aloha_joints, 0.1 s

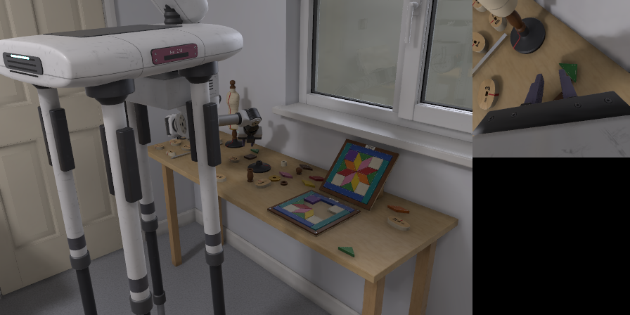R joints -67 73 93 88 145 76 -72, 839 309 52, 40 49 -78, 72 -70 -6, 31. Torso joints 624. Base. Camera -643 -947 741, 69 62 -36, 66 -75 -4
[-1.177, 1.272, 1.624, 1.544, 2.536, 1.332, -1.265, 0.28, 0.624, 0.000, 0.000, 0.000]

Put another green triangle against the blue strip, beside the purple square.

[-1.067, 1.271, 1.483, 1.325, 2.272, 1.503, -1.278, 0.40, 0.624, 0.000, 0.000, 0.000]
